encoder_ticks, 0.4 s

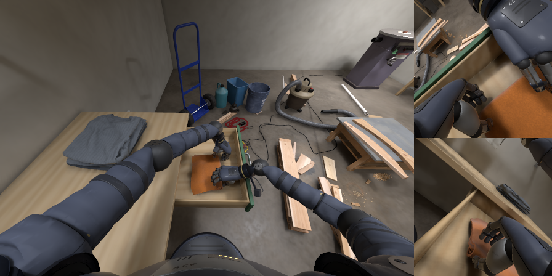R joints 24 39 -55 92 97 -47 -73, 411 -64 716, 1 33 -94, 3 94 33, 35, tips 16 22 124, 21 72 125, 4 72 126, -12 72 121, -27 74 109. L joints 65 -10 -91 31 89 -60 -55, 567 -70 716, 1 34 -94, 4 94 34, 35, tips 15 -21 124, 21 -71 125, 4 -71 125, -13 -72 122, -28 -73 109. Torso joints 681. Base. Head 0 49. Camera 128 0 1389, 66 0 -75, 0 -100 0
2325,2493,1422,3100,3157,1517,1216,35,16,22,124,21,72,125,4,72,126,-12,72,121,-27,74,109,2785,1937,1011,2399,3062,1365,1419,35,15,-21,124,21,-71,125,4,-71,125,-13,-72,122,-28,-73,109,681,0,0,2048,2047,2603

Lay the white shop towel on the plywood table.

2337,2508,1417,3130,3138,1514,1258,35,16,21,124,21,71,125,4,72,125,-12,72,121,-27,74,109,2808,1958,982,2446,3095,1372,1442,34,15,-22,124,21,-72,125,4,-71,125,-13,-72,122,-27,-74,109,680,0,0,2048,2047,2603
